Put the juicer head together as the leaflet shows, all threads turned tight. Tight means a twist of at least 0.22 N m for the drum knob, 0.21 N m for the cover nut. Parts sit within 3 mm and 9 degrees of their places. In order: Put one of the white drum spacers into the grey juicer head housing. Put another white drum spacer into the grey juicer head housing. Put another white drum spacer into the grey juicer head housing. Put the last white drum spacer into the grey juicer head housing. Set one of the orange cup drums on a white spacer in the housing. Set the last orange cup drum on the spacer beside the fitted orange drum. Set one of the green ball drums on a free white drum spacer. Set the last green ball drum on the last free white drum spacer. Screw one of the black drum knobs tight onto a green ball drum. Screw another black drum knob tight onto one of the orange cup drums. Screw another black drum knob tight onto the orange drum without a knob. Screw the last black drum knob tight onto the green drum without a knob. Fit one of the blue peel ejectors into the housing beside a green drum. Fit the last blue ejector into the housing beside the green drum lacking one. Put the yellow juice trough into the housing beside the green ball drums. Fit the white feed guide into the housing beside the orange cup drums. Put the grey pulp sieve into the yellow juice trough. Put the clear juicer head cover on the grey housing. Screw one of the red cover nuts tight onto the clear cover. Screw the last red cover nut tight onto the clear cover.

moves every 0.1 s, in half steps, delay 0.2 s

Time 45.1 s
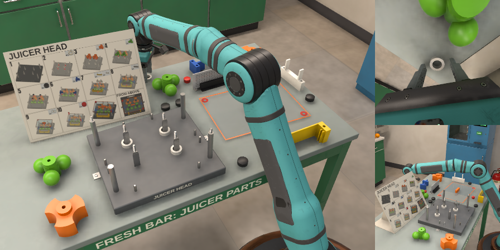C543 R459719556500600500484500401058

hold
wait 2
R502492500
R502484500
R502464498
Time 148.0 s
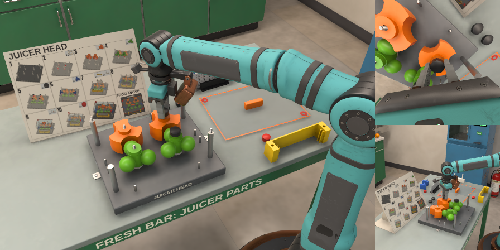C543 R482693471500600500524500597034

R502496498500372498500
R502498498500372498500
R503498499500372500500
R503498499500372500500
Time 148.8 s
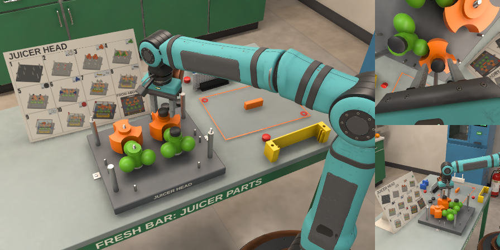C543 R482693472501600500404501527048

R502496498500372500500
R502498499500372500500
R503498499500372500500
R503498500500372500500
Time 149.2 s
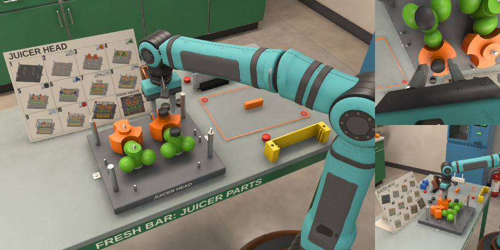C543 R482692471501600500414501448048

R503496500499370501500
R502498499498370501500
R502498499500372500500
R502498498500372500500
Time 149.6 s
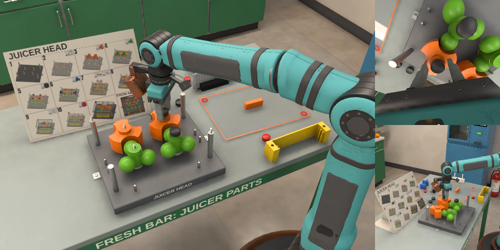C543 R482693471500600501479501402048

R502496498500372500500
R502498499500372500500
R503498499500372500500
R503498500498372499500
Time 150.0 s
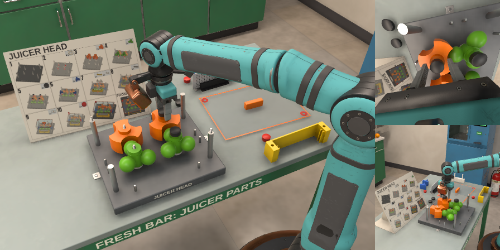C543 R482693471500600501556501417048

R503496500499370498500
R502498499499370498500
R502498499500372500478
R502498498500428500500
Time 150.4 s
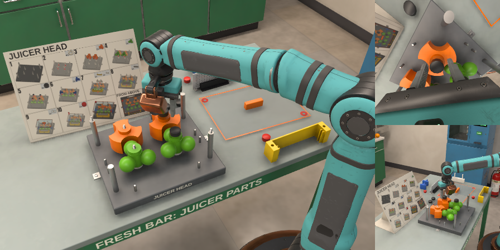C543 R482693472500600500599500485048

R502498498500516500500
R504498499500590500500
R504498499500622500500
R504498500500630500500
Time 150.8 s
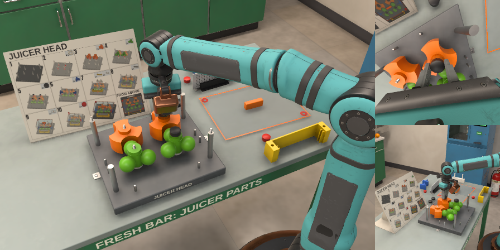C543 R482693471500600500599500514033

R504498499500632500500
R504498500500632500500
R504498500500632500500
R506498500500632500500
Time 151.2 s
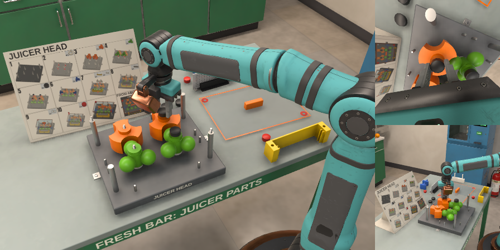C543 R482693471500600500579500438033

R506498499500632500500
R505498498500632500500
R506498499500630500500
R506498498500630500500
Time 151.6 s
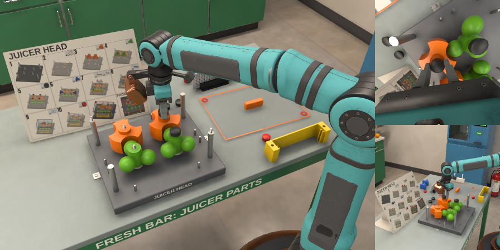C543 R482693471500600500509500400033

R506498499500632500500
R505498498500632500500
R506498498500632500500
R504498498500630500500
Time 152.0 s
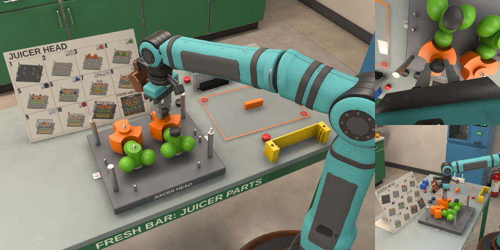C543 R482693472500600500434500425033

R505498499500632500500
R505498498500632500500
R504498499500632500500
R506498498500630500500
